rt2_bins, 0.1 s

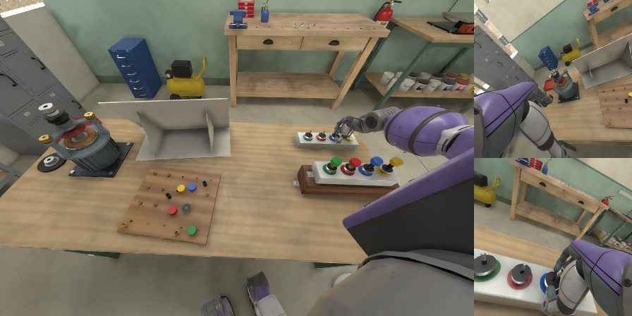R 429 -644 52, 11 12 -99, 75 -66 0, 18, tips 17 24 107, 17 69 108, 6 44 68, -10 41 60. L 339 382 429, 0 0 -100, -100 0 0, 96, tips 15 12 123, 21 -106 124, 4 -106 125, -12 -107 122. Base. Head -24 53. Camera 146 -30 566, 55 -25 -80, -41 -91 0

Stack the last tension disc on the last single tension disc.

0 128 128 128 128 128 128 186 128 127 128 128 129 128 128 128 130 128 128 129 128 128 128 128 128 128 0 128 128 128 128 128 128 128 128 128 128 128 128 128 128 128 128 128
